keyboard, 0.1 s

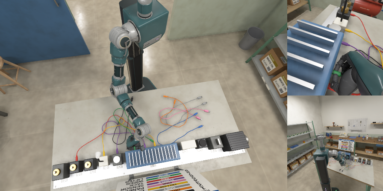R -49 1106 61, 23 91 -36, -97 19 -12, 0, tips 16 36 105, 19 57 108, 7 45 62, -11 43 56, -22 42 51. Base. Camera 1142, 1 92 39, 100 -1 0

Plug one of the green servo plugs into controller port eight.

> a1 w2
